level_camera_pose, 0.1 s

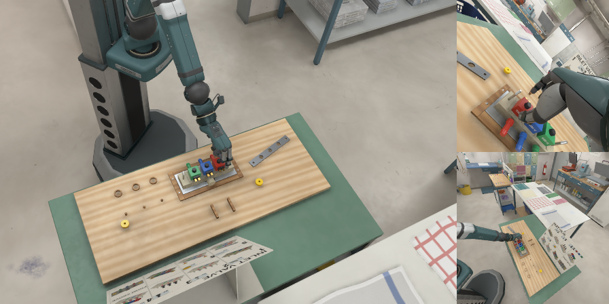R 75 1165 718, 6 98 -19, 55 -19 -81, 33, tips 15 14 125, 15 80 126, 6 44 74. Base. Camera 1264, 7 84 54, 100 -8 0
R519791430506598481555481419033t500500500i500500500m500500500 B500500500

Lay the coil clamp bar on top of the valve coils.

R519791430506598481555481419045t500490501i500513501m500500499
